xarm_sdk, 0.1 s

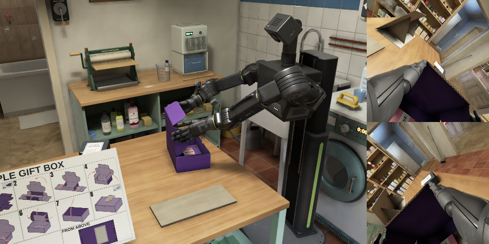R 567 -33 200, 47 86 -18, 80 -50 -33, 26, tips 47 87 63, 22 121 80, 4 129 85, -15 123 80, -34 105 67. L 572 77 201, 36 -91 -19, -85 -40 33, 26, tips 47 -87 63, 22 -122 79, 4 -129 85, -15 -124 80, -34 -104 68. Base. Camera 905 1277 765, -24 -88 -41, -96 27 -3
right.set_servo_cartesian([566.9, -32.8, 200.4, -119.2, -68.0, -1.0])
right.set_gripper_position(269)
right.move_thumb(46.7, 87.0, 62.9)
right.move_index(22.2, 121.3, 80.4)
right.move_middle(3.7, 129.0, 85.0)
right.move_ring(-15.1, 123.4, 79.9)
right.move_little(-34.2, 104.9, 67.4)
left.set_servo_cartesian([572.0, 77.0, 201.0, 119.5, -67.9, -6.2])
left.set_gripper_position(275)
left.move_thumb(46.5, -87.1, 62.5)
left.move_index(22.4, -122.2, 79.5)
left.move_middle(3.8, -129.3, 84.9)
left.move_ring(-14.9, -123.6, 79.8)
left.move_little(-34.0, -104.5, 68.3)
base.move(0.0, 0.0, 0.0)

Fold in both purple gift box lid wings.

right.set_servo_cartesian([567.0, -30.6, 200.5, -118.5, -68.0, -1.2])
right.set_gripper_position(259)
right.move_thumb(46.8, 87.4, 63.2)
right.move_index(23.2, 119.3, 82.4)
right.move_middle(3.7, 128.9, 85.2)
right.move_ring(-15.1, 120.3, 83.8)
right.move_little(-34.2, 102.8, 71.3)
left.set_servo_cartesian([571.5, 74.2, 201.3, 118.3, -67.9, -5.6])
left.set_gripper_position(265)
left.move_thumb(47.0, -86.6, 62.5)
left.move_index(22.4, -120.9, 80.3)
left.move_middle(3.8, -128.5, 85.2)
left.move_ring(-14.9, -120.1, 83.6)
left.move_little(-34.0, -101.8, 71.8)
base.move(0.1, -0.1, 0.0)
